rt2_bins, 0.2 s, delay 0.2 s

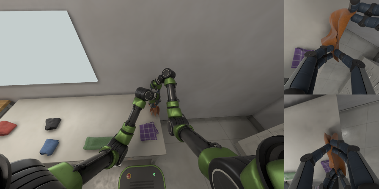R 665 -134 959, 0 5 -100, -12 -99 -5, 0, tips 0 -9 145, 12 5 147, -12 6 147. L 557 -125 959, 16 -13 -98, 34 -92 18, 0, tips 0 14 146, 12 -2 146, -12 -1 147. Base. Head -3 49. Camera 113 -5 1600, 66 -3 -75, -5 -100 0

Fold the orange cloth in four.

0 128 116 128 128 128 129 255 128 128 128 128 128 128 128 128 128 128 116 128 125 124 125 255 128 128 128 128 128 128 128 128 128 128 128 128 128 128
